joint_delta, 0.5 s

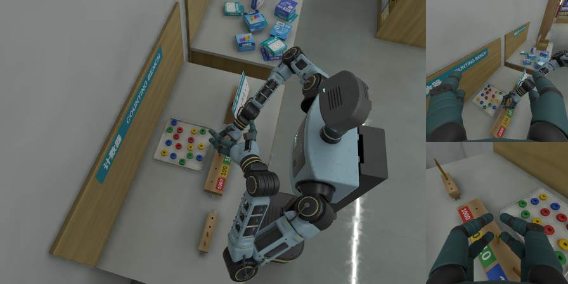R joints 28 66 -72 124 28 -21 113, 405 -98 135, 48 63 -61, 79 -61 0, 10, tips 19 -13 131, 19 13 131, -19 13 131, -19 -14 131. L joints 53 39 -8 144 -96 81 -71, 359 57 574, 47 -82 -33, -88 -48 -7, 112, tips 19 66 131, 19 -66 131, -19 -66 131, -19 66 131. Torso joints 852. Base. Camera 353 531 1399, 6 -46 -89, -98 -19 3

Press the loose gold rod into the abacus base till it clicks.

R482513521551475465528504t500498500i500502501m500503500r500498500
